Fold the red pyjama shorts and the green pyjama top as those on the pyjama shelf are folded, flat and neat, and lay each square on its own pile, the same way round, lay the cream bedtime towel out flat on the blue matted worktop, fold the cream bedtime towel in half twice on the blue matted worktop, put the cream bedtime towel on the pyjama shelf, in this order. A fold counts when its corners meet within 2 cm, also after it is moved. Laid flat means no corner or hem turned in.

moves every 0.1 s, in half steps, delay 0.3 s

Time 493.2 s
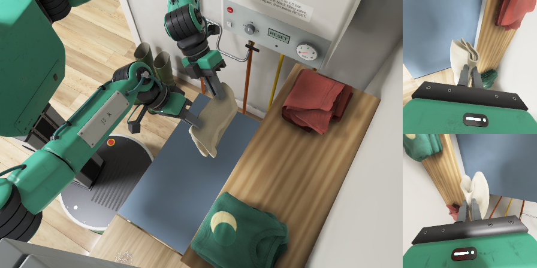C566 R488706348561577484434561544008e409641278 L502705367538577449565438456009e469682486

R518470483498500496500 L519472486499500497500
R531456474496502495500e494486498 L531456477498500496500
R535454470496502495500e494486501 L537454471496498495500
R537458471496500495500e497492501 L537458471497498493500
R537464471e498498499 L539464473499500494500
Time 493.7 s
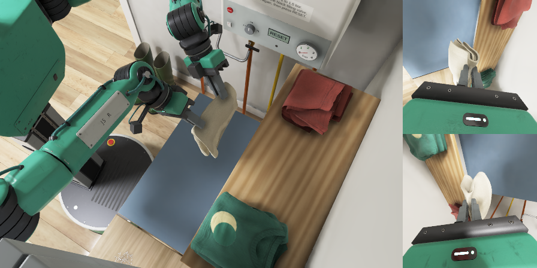C566 R492701345563576483436563543008e408640277 L506700365539576448564437456009e471680482

R538470470497500493500 L540470471498500496500
R539480468 L540480471496500495500
R542488468496500495500 L541488469497500493500
R543492466 L542494468
R543498466498500496500 L545498467498500496500
